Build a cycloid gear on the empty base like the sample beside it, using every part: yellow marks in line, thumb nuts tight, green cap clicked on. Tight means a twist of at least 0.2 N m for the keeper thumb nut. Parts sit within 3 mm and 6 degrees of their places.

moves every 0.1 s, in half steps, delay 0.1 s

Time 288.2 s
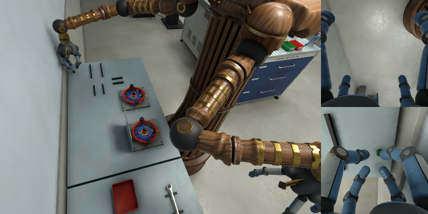C550 R360713512501600500411500546038t500472679i529500678m500529679r471500679e449626564 L627663295500600500415500552195t500610679i610500679m500390679r390500679e532620324

R502532500
R504524501500500502500e497508490
R502518500
R502516502
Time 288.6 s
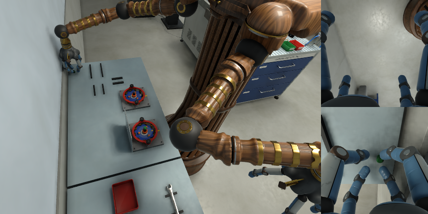C550 R360720512500600500411500546038t500472679i529500678m500529679r471500679e449629563 L627663295500600500415500552195t500610679i610500679m500390679r390500679e532620324

R504514501
R502510500
hold
hold
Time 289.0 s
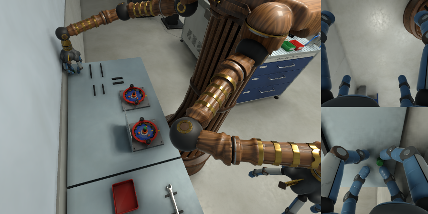C550 R360723512500600500411500546038t500472679i529500678m500529679r471500679e449631562 L627663295500600500415500552195t500610679i610500679m500390679r390500679e532620324

hold
hold
hold
R502498502
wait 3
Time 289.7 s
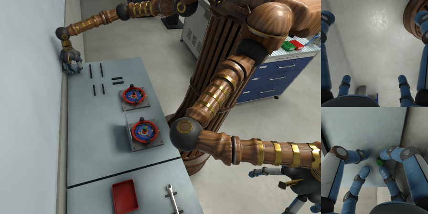C550 R359723512500600500411500546038t500472679i529500678m500529679r471500679e449631562 L627663295500600500415500552195t500610679i610500679m500390679r390500679e532620324

Rt500505500i496500500m500495500r504500500
hold
Rt500505500i496500500m500495500r505500500
R502496500500502500500t500505500i496500500m500495500r505500500
Rt500505500i496500500m500495500r505500500
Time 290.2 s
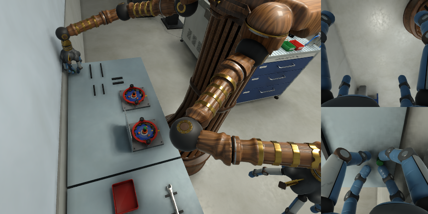C550 R360723512500600500411500546028t500477679i525500679m500524679r476500679e449631562 L627663295500600500415500552195t500610679i610500679m500390679r390500679e532620324

Rt500505500i495500500m500495500r505500500
Rt500505500i501500500m501500500r505500500
R504498501t500505500m501501499r505500500
R506500501t500506500r505500500
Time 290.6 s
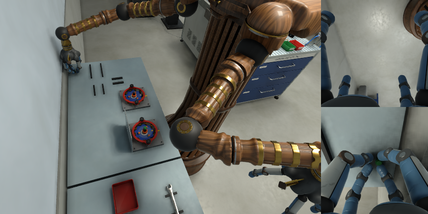C550 R359723512500600500411500546019t500483679i524499679m499522680r481500679e449631562 L627663295500600500415500552195t500610679i610500679m500390679r390500679e532620324

R508500501t500506500r506500500
R510498503t500506500r506500500
R513496506t500506500r506500500
R514498504t500505499r507500499
